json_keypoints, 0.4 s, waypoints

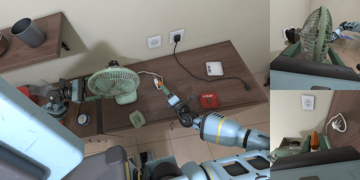R 422 -380 142, 96 25 -11, -3 -31 -95, 25. L 476 -63 279, -11 -99 -7, -99 11 -3, 94. Base. Camera 168 -262 786, 42 5 -91, -26 -95 -18
{"right": {"points": [307.0, -410.4, 155.3, 423.1, -373.5, 163.5, 421.8, -387.2, 121.0]}, "left": {"points": [489.1, 55.7, 287.6, 419.7, -57.1, 278.0, 532.7, -69.5, 280.9]}, "base": [0.0, 0.0, 0.000]}

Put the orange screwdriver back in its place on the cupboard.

{"right": {"points": [240.6, -372.8, 103.3, 357.3, -343.0, 100.3, 359.4, -359.5, 89.1]}, "left": {"points": [489.0, 55.6, 287.3, 419.5, -57.1, 277.9, 532.5, -69.7, 280.7]}, "base": [0.1, 0.1, 0.000]}
